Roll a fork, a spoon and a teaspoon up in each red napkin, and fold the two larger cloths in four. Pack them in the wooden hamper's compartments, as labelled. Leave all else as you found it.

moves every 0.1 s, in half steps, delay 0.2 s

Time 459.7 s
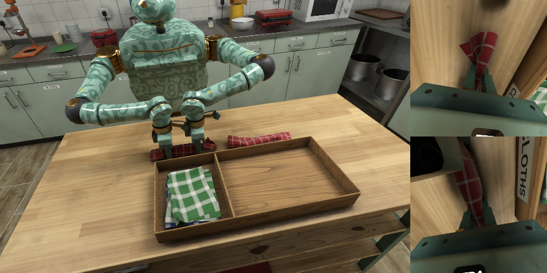C539 R455650407500600501517501401020e383596414 L484649413500600500516500401015e548579445

L499500502500500500497
R500498500500502500500
L500500500500500500497
hold
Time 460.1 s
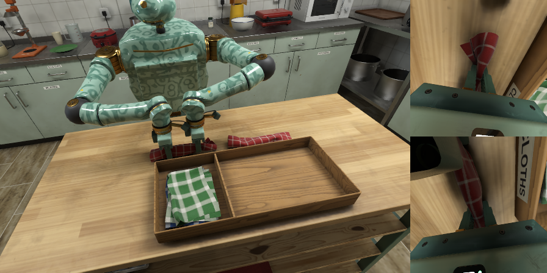C539 R455650407500600500517500402020e383597415 L484649413500600500516500401012e548579445

hold
hold
hold
hold
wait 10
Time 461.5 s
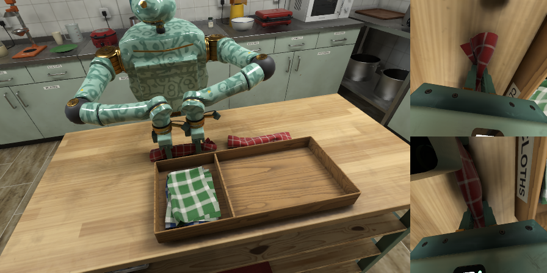C539 R455650407500600501517501401020e383596414 L484649413500600500515500401011e548579445

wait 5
R499492502 L499492502
R499482502 L499482502
R500472500 L499472502500498500500
R502464501 L502464501
R502458501 L500458500
R499456502499502502497 L500454500500498500497
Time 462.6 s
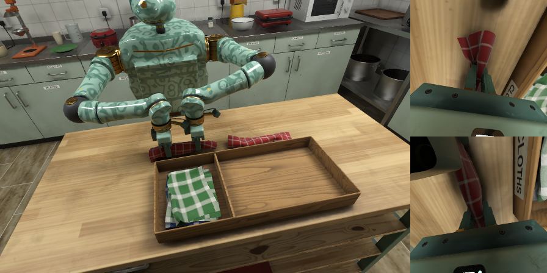C539 R455646407500600501517500401020e383594414 L484646413500600500515500401011e548576445

R499452502e500470497 L499452502
R500452500498502499497 L500452500
R500452497498502499497 L501452496498498499500
R502452494497502500500 L502452494497498498500
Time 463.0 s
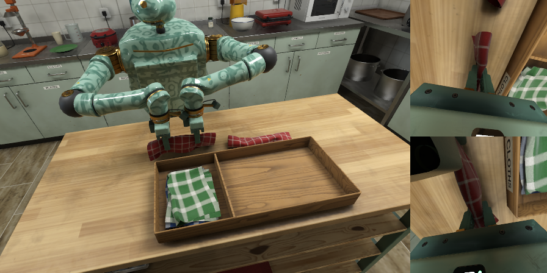C539 R455637407500600499516499401019e383587413 L484636413500600500516500401009e548570446

R503456490496500499500 L503456490494498498500
R503462485494500498500 L504462484493498500500
R502470477493502500500 L503470475493500500500
R504478471494502501500 L505478469494500498500
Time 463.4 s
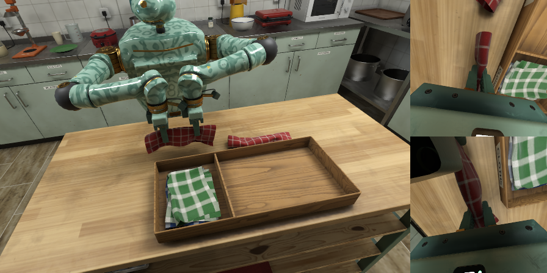C539 R455627405501600497516496401019e383580413 L485626412501600497516497401009e548563447

R505486472496500499497 L505486472496498499500
R505490479 L504490478496498499500
R503494490 L503494490
hold
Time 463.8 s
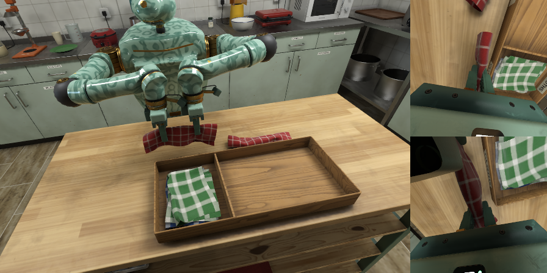C539 R456622399501600492516492402019e384577413 L486621406501600493516493402009e547561447

L500498500
hold
hold
hold
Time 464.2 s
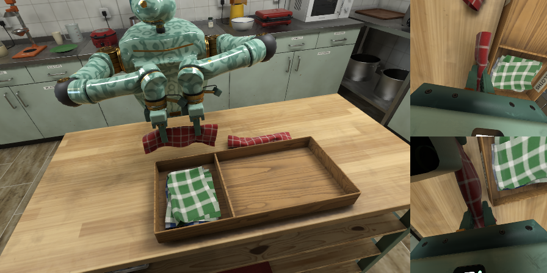C539 R457621398501600492516491402019e385577413 L486620404502600492516492402009e547561447

hold
hold
hold
hold
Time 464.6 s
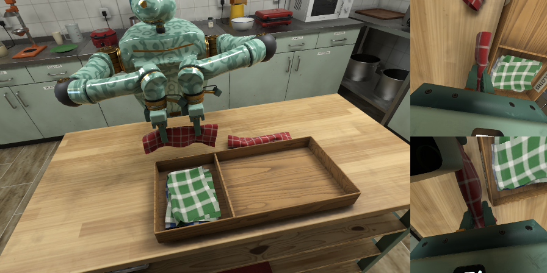C539 R457621398501600491516491402019e385577413 L486620404502600492516492402009e547561447

hold
hold
hold
hold
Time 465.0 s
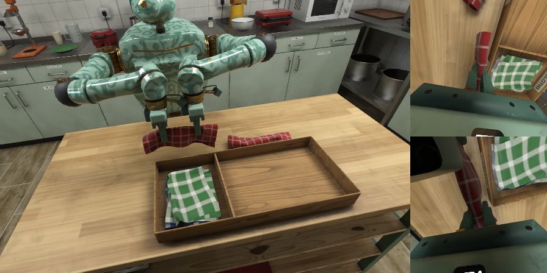C539 R457621398501600491516491402019e385577413 L486620404502600492516492402009e547561447

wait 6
B500501500
B500503500
B500504500
B500505500
B500506500
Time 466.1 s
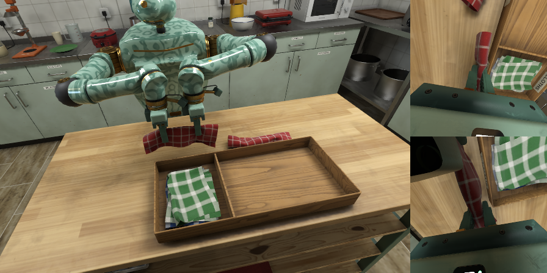C539 R457621398502600491516491402019e385577413 L487620404502600492516492402009e547561447

B500507500
B500508500
B500509500
B500509500
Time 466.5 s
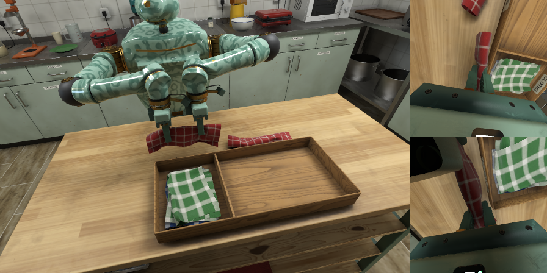C539 R460621399501600491516491402019e388577413 L490620405502600492516492402009e550561447

B501510500
B501510500
B500510500
B500510500
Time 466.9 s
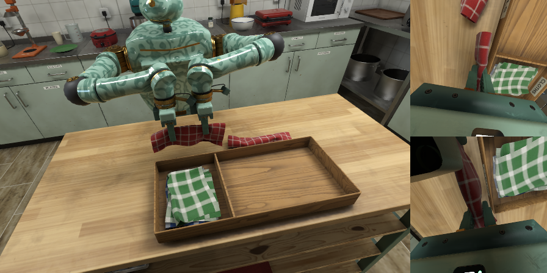C539 R464621399502600491516491402019e392577414 L494620405502600492516492402009e554561448

R499498504 B500510500
B500510500
B500510500
B500509500
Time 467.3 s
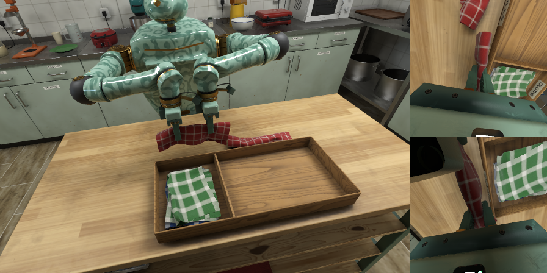C539 R469621400501600491516491402019e396577414 L498621406502600492516492402009e558561449

B500508500
B500507500
B500506500
B500504500
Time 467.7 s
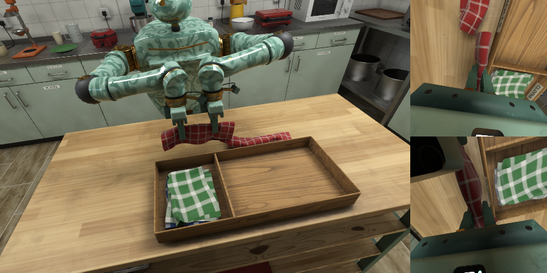C539 R472621401501600491516491402019e400577415 L502620407502600492516492402009e562561449

B500503500
hold
B500501500
B500501500
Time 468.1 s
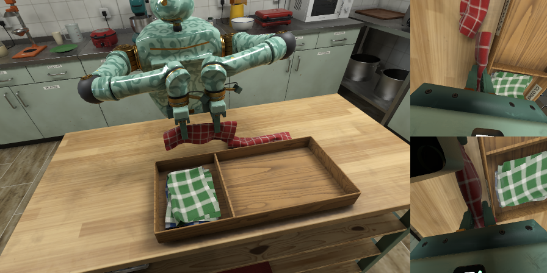C539 R474621401501600491516491402019e402577416 L504620407502600492516492402009e564561450

B500502500
B501503500
B501505500
B500506500
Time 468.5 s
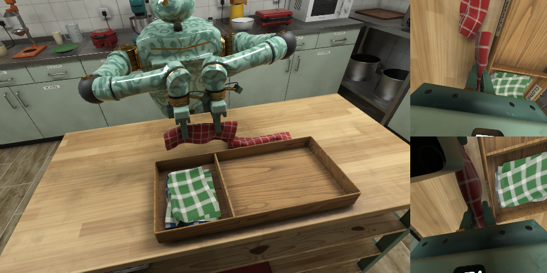C539 R475621401501600491516491402019e403577416 L504620407502600492516492402009e565561450

B500507500
B500508500
B500509500
B500509500
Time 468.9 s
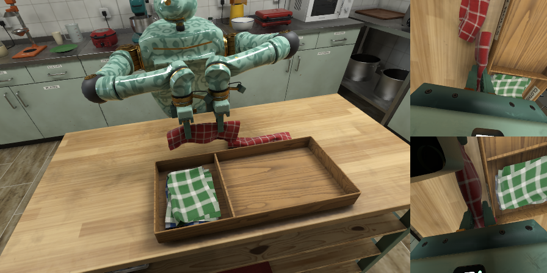C539 R478621402501600491516491402019e405577416 L507620408502600492516492402009e567561450

B500510500
B500510500
B500510500
B500510500
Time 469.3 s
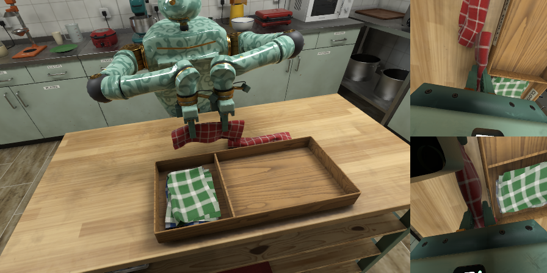C539 R482621402501600491516491402019e409577417 L511620408502600492516492402009e571561451

B500510500
B501510500
B501509500
B500507500
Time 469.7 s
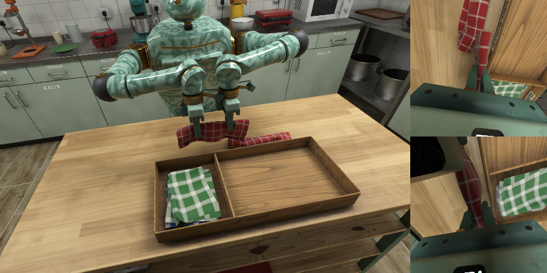C539 R486621403501600491516491402019e414577417 L516620409502600492516492402009e576561452

B500506500
B500506500
B500505500
hold
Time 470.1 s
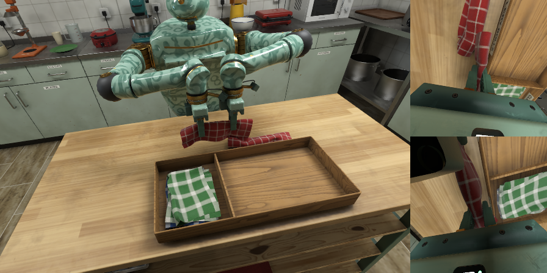C539 R489621404501600491516491402019e417577418 L519620409502600492516492402009e579561452

hold
B500501500
hold
B500503500
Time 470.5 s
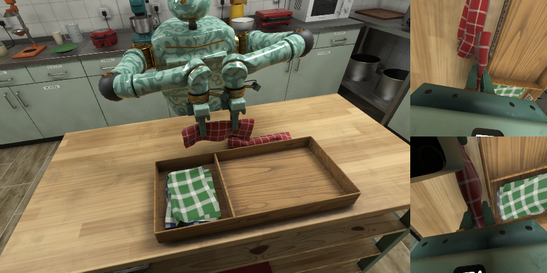C539 R490621404501600491516491402019e418577418 L520620410502600492516492402009e580561452

B500504500
B500505500
B500506500
B500507500
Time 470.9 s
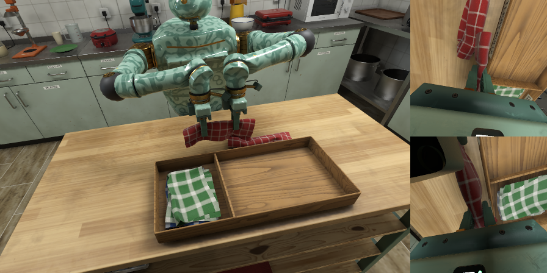C539 R492621404501600491516491402019e420577418 L521620410502600492516492402009e582561452

B500508500
B500509500
B500510500
B501510500
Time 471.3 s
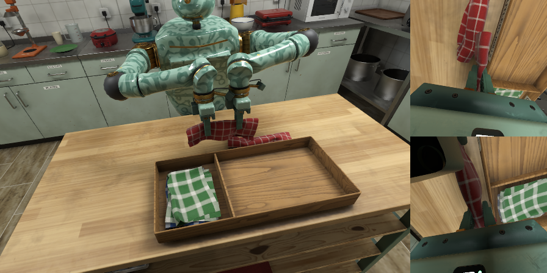C539 R495621405501600491516491402019e423577419 L524620410502600492516492402009e585561453

B501510500
B500510500
B500511500
B500510500
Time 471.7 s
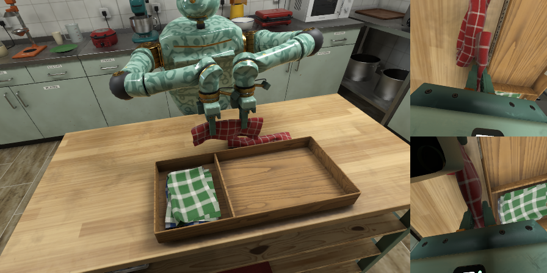C539 R499621405501600491516491402019e427577419 L529621411502600492516492402009e589561454

B500510500
B500509500
B500508500
B500507500
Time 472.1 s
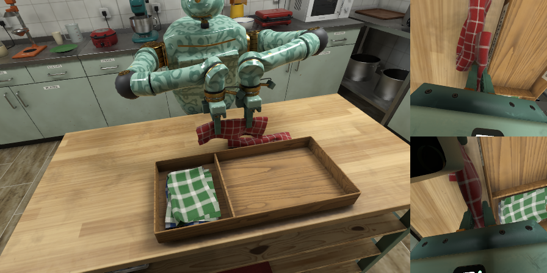C539 R504621406501600491516491402019e431577420 L533621412502600492516492402009e593561455

B500507500
B500506500
B500505500
hold
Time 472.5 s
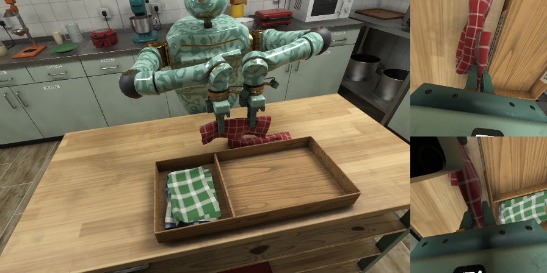C539 R507621407501600491516491402019e435577421 L536620412502600492516492402009e597561455

B500502500
hold
hold
B500502500
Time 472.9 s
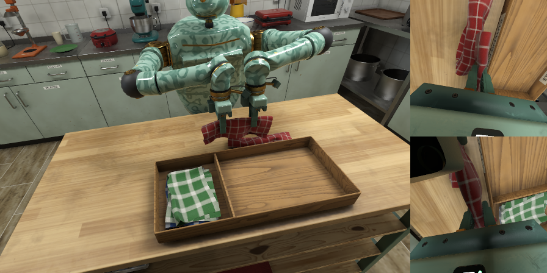C539 R508621407501600491516491402019e436577421 L537620413502600492516492402009e598561455

B501504500
B501505500
B500506500
B500507500
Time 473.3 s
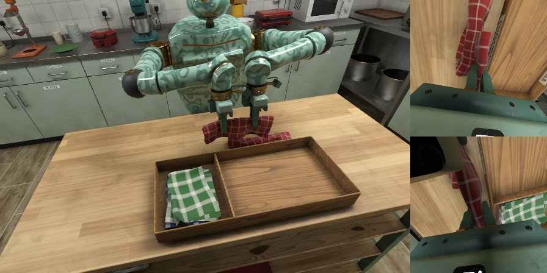C539 R509621407502600491516491402019e437577421 L539620413502600492516492402009e599561455

B500508500
B500509500
B500510500
B500510500
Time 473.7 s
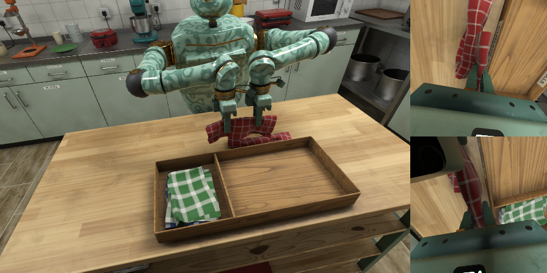C539 R512621407501600491516491402019e440577422 L542620413502600492516492402009e602561456

B500510500
B500510500
B500510500
B500510500
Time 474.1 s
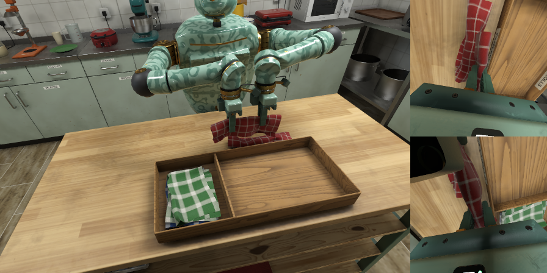C539 R517621408501600491516491402019e444577423 L546620414502600492516492402009e606561457

B501509500
B501508500
B500507500
B500507500
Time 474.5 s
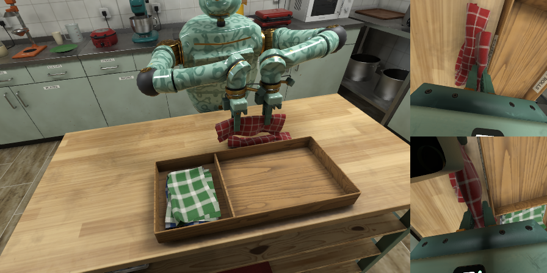C539 R521621409501600491516491402019e449577423 L550620415502600492516492402009e611561457

B500506500
B500504500
B500502500
hold
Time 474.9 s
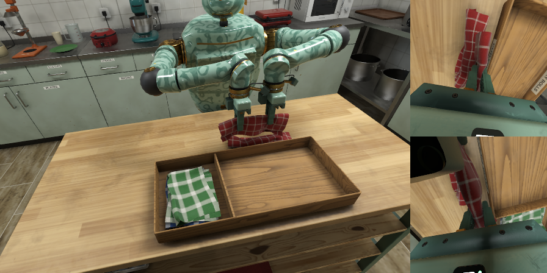C539 R524621409501600491516491402019e452577424 L553620415502600492516492402009e614561458

B500504500
B500509500
B500511500
hold
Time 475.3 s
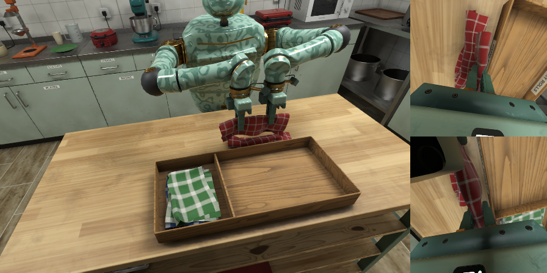C539 R525621409502600491515491402019e453577424 L554620415502600492516492402009e615561458

hold
hold
hold
hold
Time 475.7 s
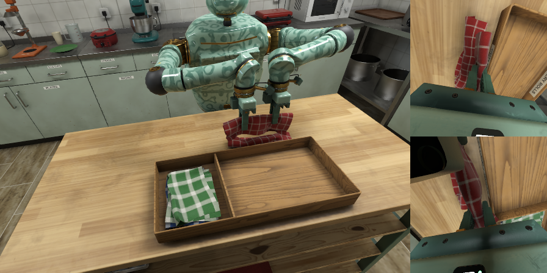C539 R527621410501600491515491402019e456577424 L557620416502600492516492402009e618561459

hold
hold
L499498502
hold
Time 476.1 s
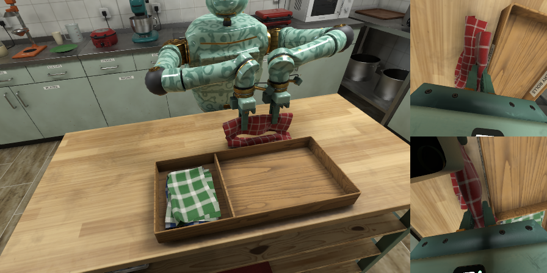C539 R527621410501600491516491402019e455577424 L557620416502600492516492402009e617561459

hold
hold
hold
hold
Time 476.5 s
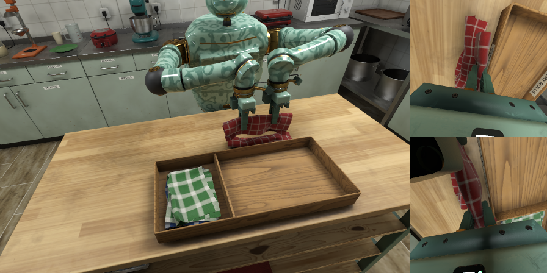C539 R527621410501600491516491402019e455577424 L557620416502600492516492402009e617561459

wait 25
R501498491 L501498491
R503498482497500500500 L504498481496500499500
R507500473494500498500 L507500470493500500500
R509498464494500498500 L509500464493498500500
R509498457493500500500 L509498457491498499500
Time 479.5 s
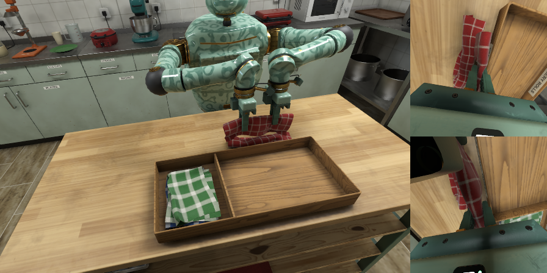C539 R528621408501600491516490402019e456577424 L557620414502600491516491402009e617562458

R510498455491502499500 L510498453490500497500
R511498454491502496500 L510498453491500499500
R511500454490500497500 L510498453490498500500
R510502455491500499500 L508500454488498499500
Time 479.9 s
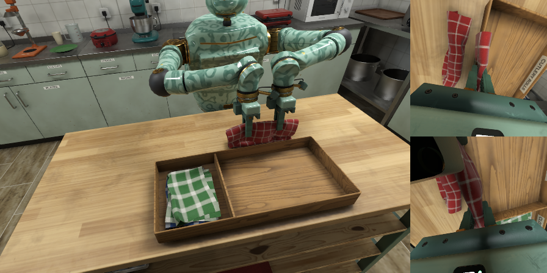C539 R530621399502599485515485402019e459578424 L559621405503599485516485402009e615564457

R509502457490500497500 L508502454487500498500
R509510457488500496500 L508510454487500498500
R509520457490500497500 L507518456488498499500
R509526457490500497500 L507524456488498499500
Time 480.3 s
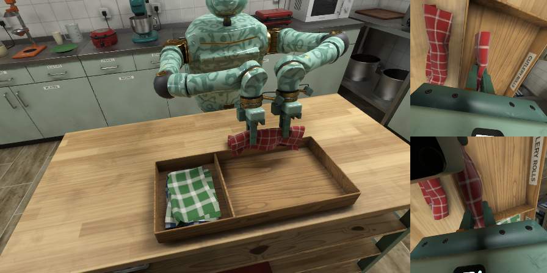C539 R532621388504597478515477404019e462581424 L562621394504597478515477404009e613566455

R508526459487500498497 L508528459487500498500
R508528461487500498500 L505528462487500498500
R509528464487500498497 L506528465486498499500
R507530466486500495500 L506532465484498498500
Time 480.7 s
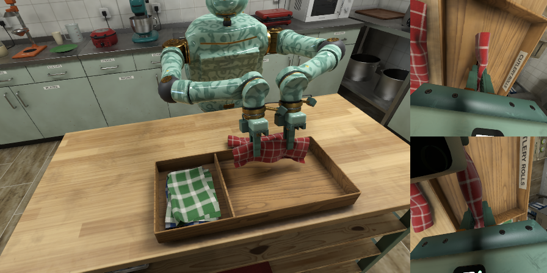C539 R533627379505595470515469406018e465586425 L563626384506595470515469406008e611572453

R506534467484500496500 L506534467485500497500
R505534469485500497500 L505534469485500497500
R506532467485500497497 L506532467484500498500
R509528464481500496500 L507526463481498499500
